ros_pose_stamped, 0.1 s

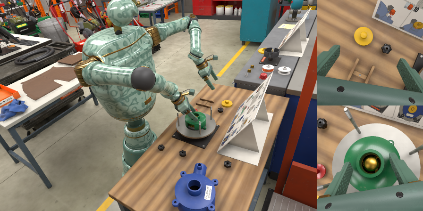R 404 58 976, 45 34 -83, 59 -81 0, 68. L 395 339 1017, 50 13 -86, 24 -97 0, 106. Base. Camera 864 -778 1717, -53 63 -57, 82 56 -13
right_pose: {position: {x: 0.4035, y: 0.0581, z: 0.9756}, orientation: {x: -0.908, y: -0.296, z: -0.280, w: 0.093}}
right_gripper: {position: 0.0685}
left_pose: {position: {x: 0.3952, y: 0.3393, z: 1.0169}, orientation: {x: -0.957, y: -0.118, z: -0.263, w: 0.034}}
left_gripper: {position: 0.1060}
base: {forward: 0.0000, left: 0.0000, turn_left: 0.000}

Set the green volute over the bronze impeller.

right_pose: {position: {x: 0.4087, y: 0.0491, z: 1.0024}, orientation: {x: -0.913, y: -0.285, z: -0.280, w: 0.088}}
left_pose: {position: {x: 0.3765, y: 0.3118, z: 0.9944}, orientation: {x: -0.971, y: -0.003, z: -0.239, w: 0.008}}
left_gripper: {position: 0.0742}
base: {forward: 0.0000, left: -0.0001, turn_left: 0.000}
